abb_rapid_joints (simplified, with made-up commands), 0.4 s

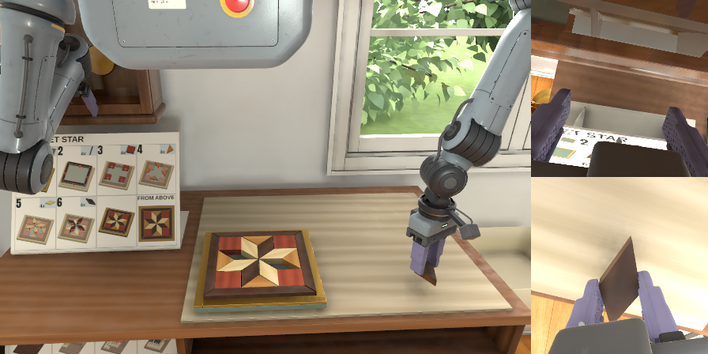R joints 17 88 -118 117 13 -29 57, -13 -440 72, 0 -1 -100, 47 -88 0, 37. L joints -18 14 8 144 84 -105 -77, 336 380 323, 56 0 -83, 0 -100 0, 94. Torso joints 567. Base. Camera -678 -65 595, 90 -5 -42, -5 -100 0
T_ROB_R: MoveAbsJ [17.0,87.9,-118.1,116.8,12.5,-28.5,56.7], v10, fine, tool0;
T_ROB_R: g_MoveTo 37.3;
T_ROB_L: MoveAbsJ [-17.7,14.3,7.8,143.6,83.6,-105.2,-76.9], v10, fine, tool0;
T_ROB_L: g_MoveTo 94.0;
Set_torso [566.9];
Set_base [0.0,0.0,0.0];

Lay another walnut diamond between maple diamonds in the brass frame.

T_ROB_R: MoveAbsJ [19.9,77.3,-120.1,125.7,14.0,-47.3,36.0], v300, fine, tool0;
T_ROB_R: g_MoveTo 27.4;
T_ROB_L: MoveAbsJ [-17.7,14.3,7.8,143.6,83.6,-105.2,-76.8], v10, fine, tool0;
Set_base [-0.1,-0.1,0.0];
